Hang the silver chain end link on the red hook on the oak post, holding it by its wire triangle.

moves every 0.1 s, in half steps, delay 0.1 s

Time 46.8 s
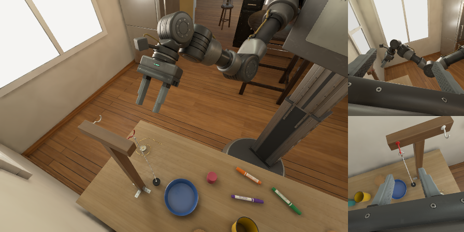C551 R479584323460569439416499554049e560593376 L596515301425507565562539568110e670564232

R503496508500500500500
hold
hold
hold
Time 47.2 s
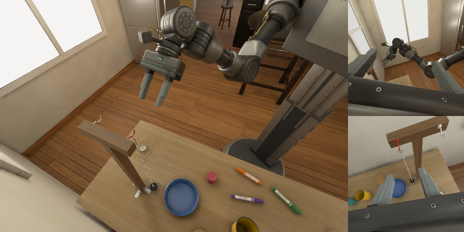C551 R480584324460568439416500554049e560594376 L596515301425507565562539568110e670564232

hold
hold
hold
hold
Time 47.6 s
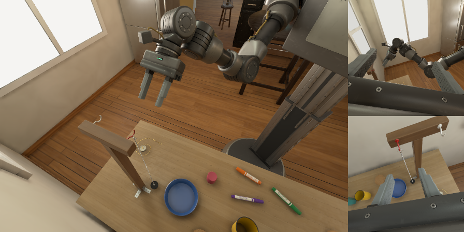C551 R480584324460568439416500554049e560594376 L596515301425507565562539568110e670564232

hold
hold
hold
hold
